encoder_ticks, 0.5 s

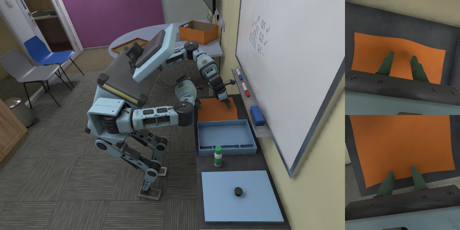R joints 119 -13 -93 92 60 -91 99, 434 168 40, 42 6 -91, 12 -99 -1, 40. L joints 134 36 -111 100 -110 66 -103, 621 188 39, 43 4 -90, 11 -99 0, 40. Torso joints 296. Base. Camera 563 -837 855, -23 72 -65, 97 20 -13
3401,1900,990,3094,2731,1008,3169,40,3571,2459,790,3184,793,2799,873,40,296,0,0,2048

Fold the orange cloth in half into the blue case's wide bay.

3370,1909,962,3069,2702,1041,3153,40,3529,2439,781,3138,768,2769,873,40,296,0,0,2048
